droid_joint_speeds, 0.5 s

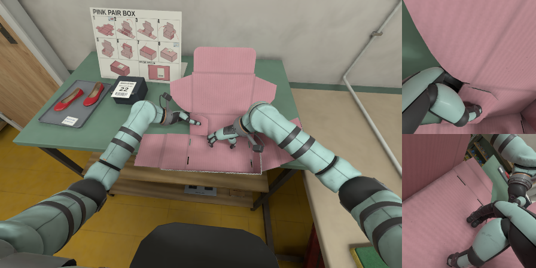R joints 43 29 -43 93 90 -80 -17, 453 -32 865, 8 0 -100, 4 100 0, 61, tips 12 4 104, 17 77 105, 4 77 105. L joints 31 19 -13 80 89 -76 81, 529 61 895, -20 -95 -25, -79 0 62, 6, tips 13 -27 103, 18 -44 103, 3 -47 104. Torso joints 289. Base. Head 6 50. Camera 108 8 1407, 58 6 -81, 10 -100 -1

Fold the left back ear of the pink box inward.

[0.00, 0.00, 0.00, 0.00, 0.00, 0.00, 0.00, 0.23, 0.000, 0.000, 0.000, 0.000, 0.000, 0.000, 0.000, 0.000, 0.000, 0.00, 0.00, 0.00, 0.01, 0.00, 0.00, 0.00, 1.00, -0.001, -0.004, 0.000, -0.001, 0.005, 0.002, -0.001, 0.006, 0.001, 0.000, 0.000, 0.000, 0.000, 0.00, 0.00]
